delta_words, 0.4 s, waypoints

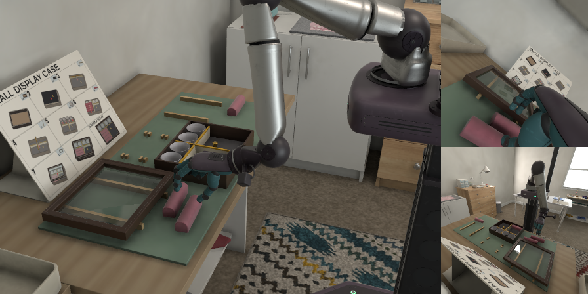R -72 715 1060, -43 89 12, -86 -45 23, 45, tips 15 17 124, 24 76 125, 6 77 125, -10 40 66, -21 39 59. Base. Camera 1599, 0 49 87, 100 0 0

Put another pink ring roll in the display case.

R left 2 down 49 near 5 tipleft 1 close 1t500500500i500500500m500500499r500500500l500500500 B500500500
